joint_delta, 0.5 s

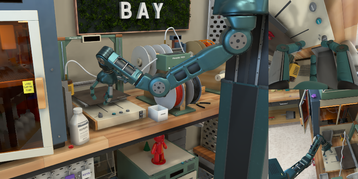R joints 55 51 75 -45 -112 -92, 340 -518 964, 13 -28 -95, 94 35 3, 53, tips 0 -35 153, 30 17 152, -30 18 152. Torso joints 616. Camera 1033 418 1327, -67 -69 -27, -71 70 -2

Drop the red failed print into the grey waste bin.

R523415636473504657501t500500500i500500500m500500500
